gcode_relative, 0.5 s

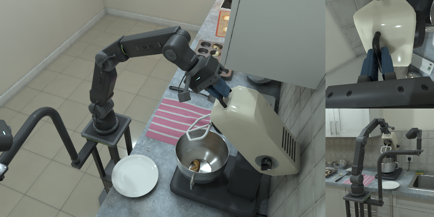R 521 -90 501, 80 0 -59, -59 0 -80, 11. Camera 551 -638 996, -25 63 -73, 93 36 0

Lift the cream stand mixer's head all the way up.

G91 G1 X15.6 Y0.2 Z-1.4 A0.0 B0.0 C0.0 S0.0
